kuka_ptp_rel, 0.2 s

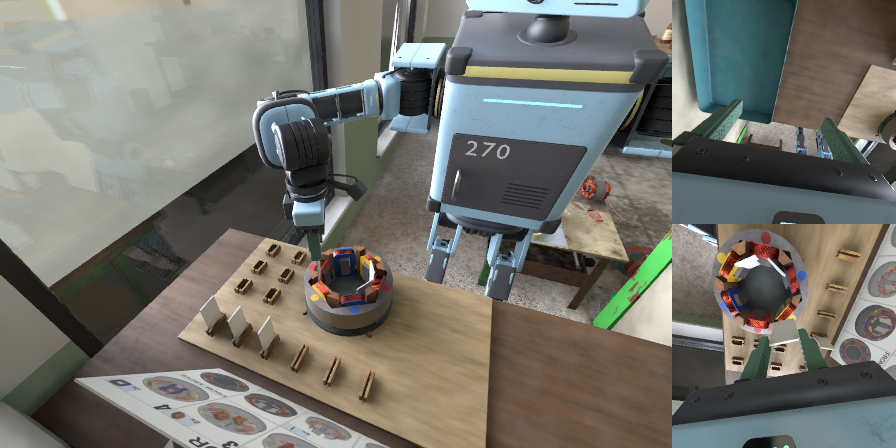R joints 94 58 -73 103 -91 100 -69, 460 -325 1071, 0 2 -100, 92 40 1, 39. L joints 116 45 -77 70 -88 115 -154, 529 371 1228, 0 0 -100, 0 -100 0, 110. Torso joints 498. Base. Camera 840 -101 1474, -71 -33 -63, -39 92 -5

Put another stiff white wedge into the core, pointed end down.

R: PTP_REL {A1 -2.40, A2 3.38, A3 -0.14, A4 4.63, A5 -0.28, A6 -2.12, A7 -3.03}
R: GRIP(30.3)
L: PTP_REL {A1 0.00, A2 -0.08, A3 -0.02, A4 -0.13, A5 -0.03, A6 -0.01, A7 -0.06}
